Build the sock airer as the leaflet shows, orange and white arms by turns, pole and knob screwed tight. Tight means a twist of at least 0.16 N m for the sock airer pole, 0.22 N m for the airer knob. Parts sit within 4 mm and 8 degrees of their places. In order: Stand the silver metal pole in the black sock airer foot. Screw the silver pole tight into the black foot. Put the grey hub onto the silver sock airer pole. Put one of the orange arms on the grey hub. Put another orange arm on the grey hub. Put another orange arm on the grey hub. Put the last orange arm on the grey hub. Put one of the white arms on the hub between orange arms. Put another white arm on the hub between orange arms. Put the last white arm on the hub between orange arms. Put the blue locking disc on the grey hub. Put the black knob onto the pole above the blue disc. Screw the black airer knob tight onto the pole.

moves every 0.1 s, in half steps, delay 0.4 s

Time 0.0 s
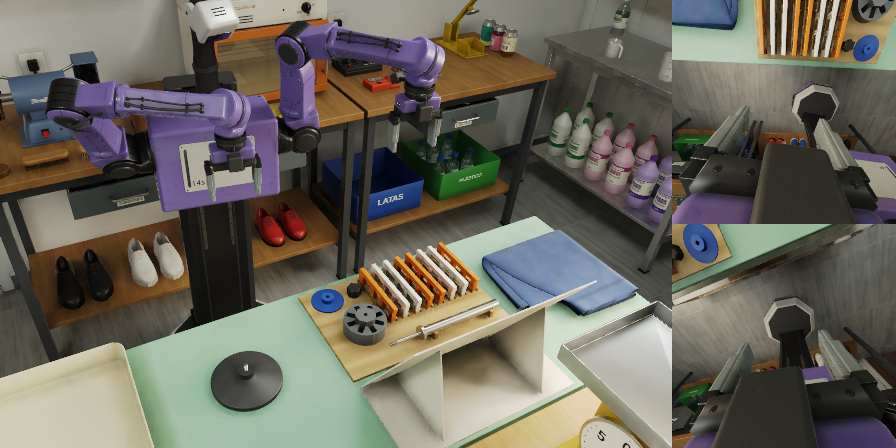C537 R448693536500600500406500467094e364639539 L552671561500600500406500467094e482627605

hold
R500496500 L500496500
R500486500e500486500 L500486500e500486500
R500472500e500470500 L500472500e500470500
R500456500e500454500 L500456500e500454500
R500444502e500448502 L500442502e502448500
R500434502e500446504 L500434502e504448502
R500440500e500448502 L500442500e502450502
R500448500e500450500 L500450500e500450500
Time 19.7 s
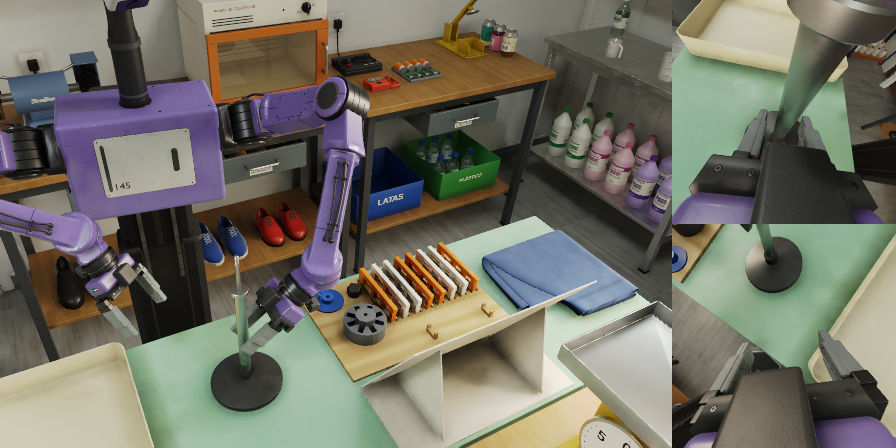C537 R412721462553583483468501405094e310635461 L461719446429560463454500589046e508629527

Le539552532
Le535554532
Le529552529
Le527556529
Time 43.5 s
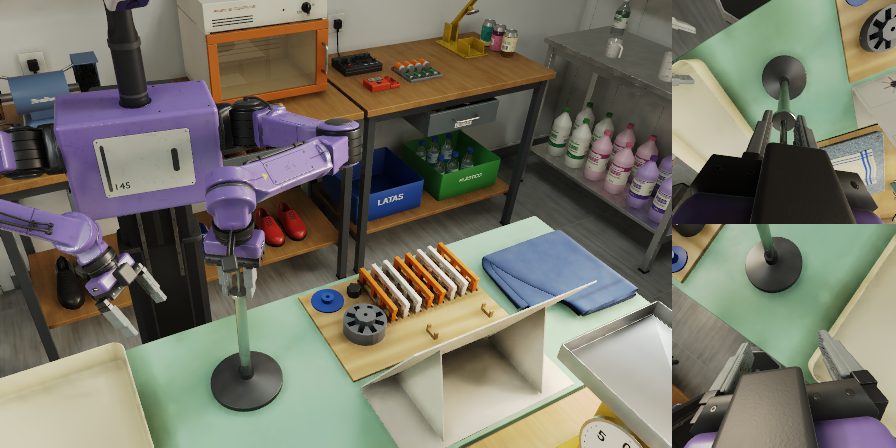C537 R412721462553583483468501405094e310634461 L463686446500600500597500477033e507646516

hold
hold
L500504500500502500500
hold
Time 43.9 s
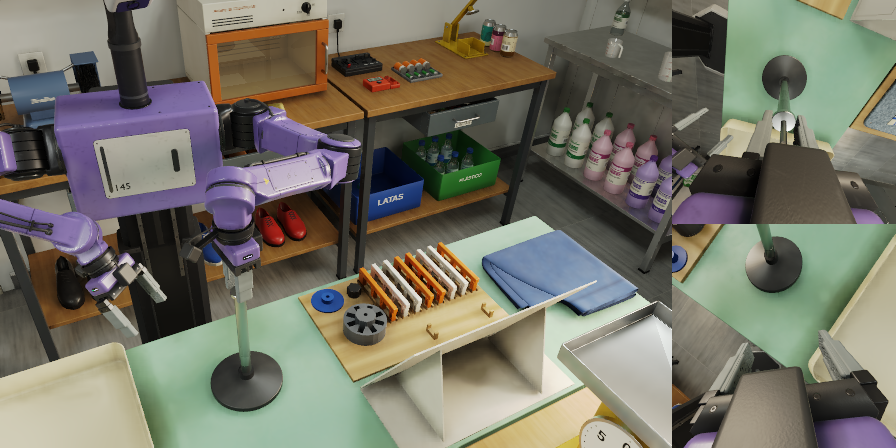C537 R412721462553583483468501405094e310635461 L463686446500600500549500413033e507654514

hold
L500504500500498500511
hold
hold
hold
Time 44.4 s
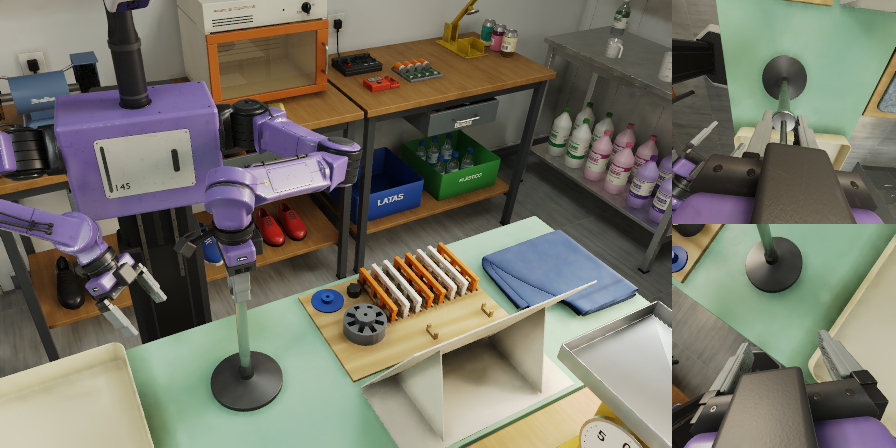C537 R412721462553583483468501405094e310635461 L463686446500600500539500408033e507655514

L500502500502492500500
L500498500502452500500e502488504
L500494500500406500500
L500492500500374500500
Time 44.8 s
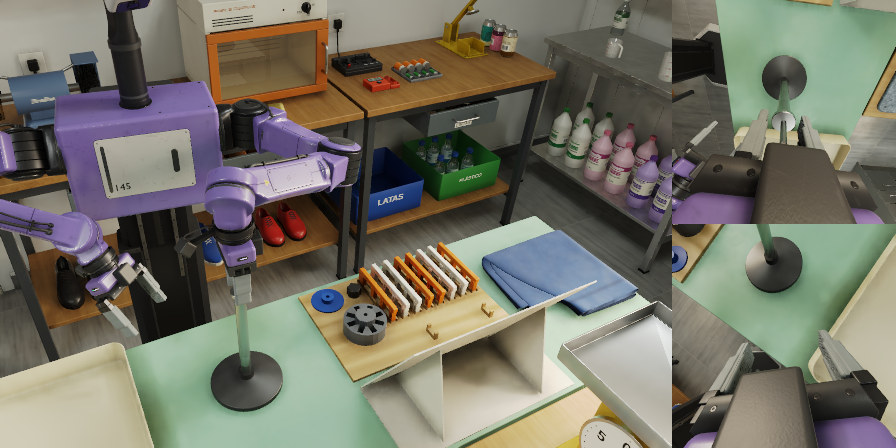C537 R412721462553583483468501405094e310635461 L463686446500600500539500408044e507655514

L500494502500364500500e503452512
L500496502500362500500
L500498502500362500500e499458510
L500500500500360500500
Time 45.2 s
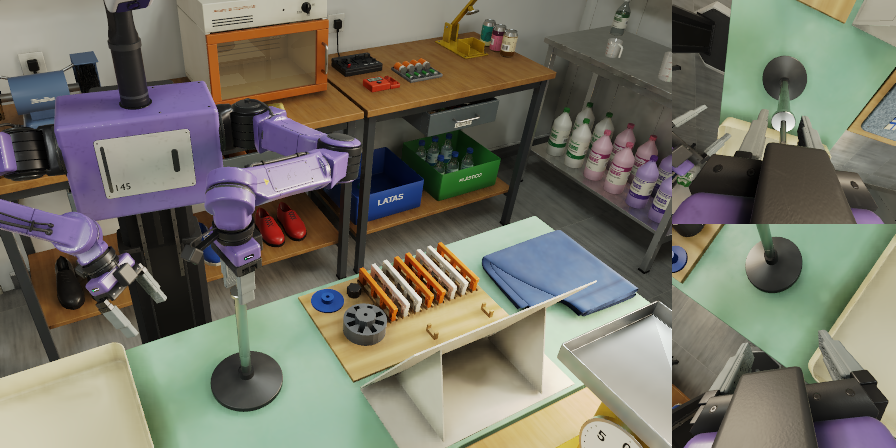C537 R412721462553583483468501405094e310635461 L463686446500600500568500427044e507653514

L500500500500360500500e493458509
L500500500500362498500
L500498500500362498500
L500498500500362500500e489456511
